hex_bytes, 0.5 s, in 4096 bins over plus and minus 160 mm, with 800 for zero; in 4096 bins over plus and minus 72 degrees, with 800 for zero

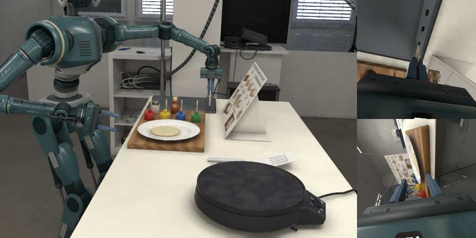R -246 511 1529, 96 24 13, -23 97 -3, 50. L 176 481 1980, 0 100 0, 100 0 -7, 3. Base. Camera 1432, 1 30 95, 100 -3 0

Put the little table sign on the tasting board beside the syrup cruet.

8008008008008008008BD3C55C3728800800800FF6800800800
